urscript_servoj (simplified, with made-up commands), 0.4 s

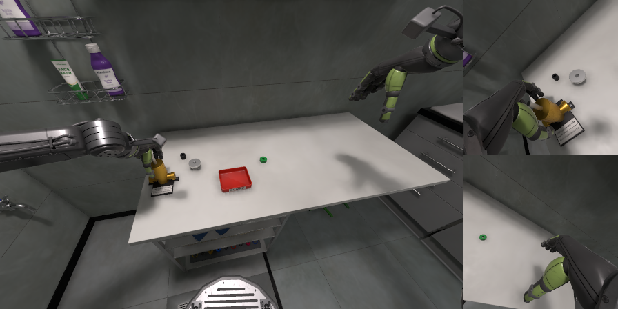R joints 101 66 -59 98 -99 98 -151, 474 -364 307, 0 0 -100, 100 0 0, 96, tips 15 -12 123, 21 106 124, 4 106 125, -13 107 122, -28 104 102. L joints 120 61 -123 122 63 -63 73, 473 257 96, -1 1 -100, -100 -7 0, 68, tips 15 -5 124, 24 -89 125, 6 -88 125, -10 -40 66, -21 -39 59. Torso joints 303. Camera 104 -2 493, 72 -1 -69, -2 -100 0
right: servoj([1.7556, 1.1513, -1.0294, 1.7163, -1.7344, 1.7111, -2.6371])
right: rq_move(0)
right: set_thumb([0.015, -0.012, 0.123])
right: set_index([0.021, 0.106, 0.124])
right: set_middle([0.004, 0.106, 0.125])
right: set_ring([-0.013, 0.107, 0.122])
right: set_little([-0.028, 0.104, 0.102])
left: servoj([2.0962, 1.0637, -2.1465, 2.1320, 1.0961, -1.0984, 1.2707])
left: rq_move(74)
left: set_thumb([0.015, -0.005, 0.124])
left: set_index([0.024, -0.089, 0.125])
left: set_middle([0.006, -0.088, 0.125])
left: set_ring([-0.010, -0.040, 0.066])
left: set_little([-0.021, -0.039, 0.059])
set_torso([0.303])

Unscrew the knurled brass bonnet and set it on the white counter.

right: servoj([1.7559, 1.1504, -1.0300, 1.7154, -1.7354, 1.7112, -2.6375])
left: servoj([2.0584, 1.1749, -2.1139, 1.9758, 1.5497, -0.7958, 0.2447])
left: set_thumb([0.015, -0.006, 0.124])
